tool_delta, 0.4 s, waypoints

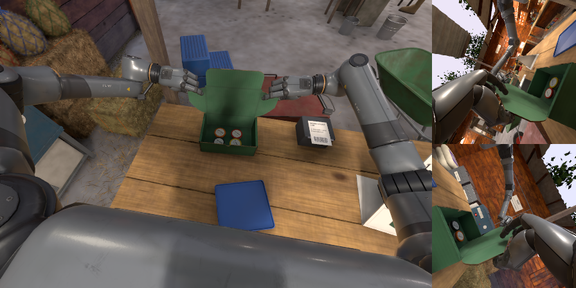R 200 439 467, -63 68 37, -78 -55 -31, 27, tips 17 15 124, 26 75 125, 6 44 75, -13 40 66. L -75 437 494, 69 68 23, -70 55 47, 25, tips 17 -17 124, 26 -72 125, 6 -44 74, -13 -40 66. Base. Head 9 59. Camera 635, 0 86 51, 100 0 0

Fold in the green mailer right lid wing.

R502498499508503516492t500506500i500494500m500500499r500500500 L502501499492503483492t500492499i499507499m500500499r500500499 B500500500
